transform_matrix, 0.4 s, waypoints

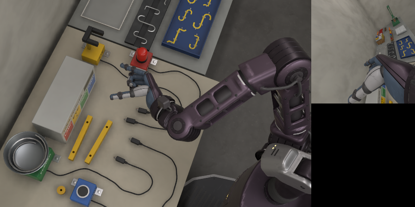R 511 3 426, 91 39 -16, 35 -91 -22, 60, tips 13 -11 103, 13 88 104, 5 37 62, -9 34 56, -18 33 50. Base. Camera 255 343 1373, 15 -34 -93, -83 -56 7
matrix: 0.227 0.353 0.907 0.511 -0.140 -0.910 0.390 0.003 0.964 -0.216 -0.157 0.426; gripper: 0.060; thumb: 0.013 -0.011 0.103; index: 0.013 0.088 0.104; middle: 0.005 0.037 0.062; ring: -0.009 0.034 0.056; little: -0.018 0.033 0.050
base: 0.000 0.000 0.000

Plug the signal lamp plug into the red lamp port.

matrix: 0.474 0.227 0.851 0.512 -0.558 -0.670 0.490 0.022 0.681 -0.707 -0.191 0.343; thumb: 0.013 -0.010 0.103; index: 0.013 0.089 0.104; middle: 0.005 0.037 0.063; little: -0.017 0.032 0.050
